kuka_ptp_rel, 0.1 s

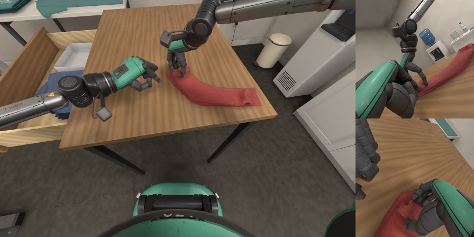R joints 125 25 -119 92 89 -41 37, 591 2 858, -5 -2 -100, 82 57 -5, 44, tips 15 18 124, 21 77 126, 4 76 126, -13 76 122, -27 79 109. L joints 64 73 -70 126 -26 2 97, 500 69 891, 41 -58 -70, -42 57 -71, 0, tips 21 -44 81, 17 -48 125, 6 -44 74, -10 -40 66, -22 -39 60. Torso joints 162. Base. Head 0 46. Camera 177 0 1185, 51 0 -86, 0 -100 0

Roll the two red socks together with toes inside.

; hold
